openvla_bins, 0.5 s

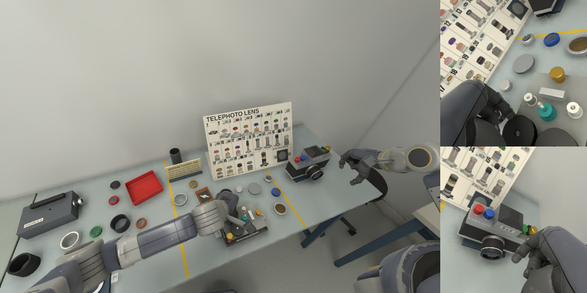R 431 91 599, 0 71 71, -5 -71 71, 34, tips 15 13 124, 15 80 125, 6 44 75, -10 40 66, -21 39 59. L 42 248 650, 8 70 71, -37 68 -63, 25, tips 15 -18 124, 15 -70 125, 6 -45 63, -10 -42 56, -22 -42 51. Base. Camera 701, 0 -71 -71

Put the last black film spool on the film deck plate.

128 128 128 128 128 128 92 128 128 128 128 128 128 128 128 128 128 128 128 128 128 128 128 130 129 128 128 128 86 127 143 129 126 114 130 128 128 128 128 129 128 128 128 128 128 128 128
